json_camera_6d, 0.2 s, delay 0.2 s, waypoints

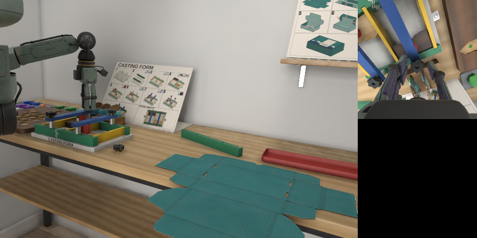R -365 -58 1171, -5 97 22, -62 -20 76, 48. Base. Camera 1173, 6 -97 -22
{"arm": {"position": [-0.365, -0.058, 1.171], "rotation": [-0.787, 0.093, -0.610, -0.615, -0.204, 0.761], "gripper": 0.048}, "base": [0.000, 0.000, 0.000]}

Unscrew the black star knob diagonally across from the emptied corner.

{"arm": {"position": [-0.364, -0.057, 1.171], "rotation": [-0.558, 0.152, -0.816, -0.828, -0.166, 0.535], "gripper": 0.008}, "base": [0.000, 0.000, 0.000]}
